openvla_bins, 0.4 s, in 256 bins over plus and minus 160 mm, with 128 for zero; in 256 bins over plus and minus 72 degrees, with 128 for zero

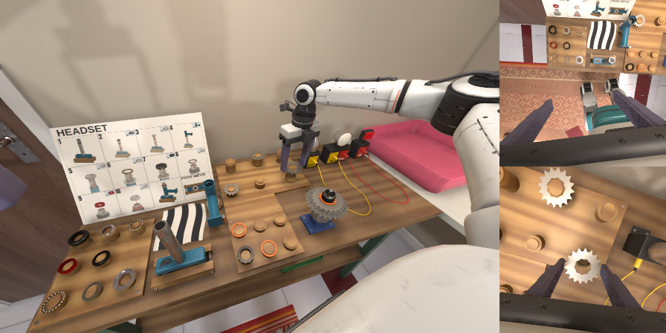R 163 -5 631, 0 77 64, 90 -28 33, 77. L -244 36 97, 0 77 64, 89 -30 35, 128. Base. Camera 475, 0 -77 -64

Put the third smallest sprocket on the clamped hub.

137 104 66 128 127 128 137 128 128 128 128 128 128 255 128 128 128
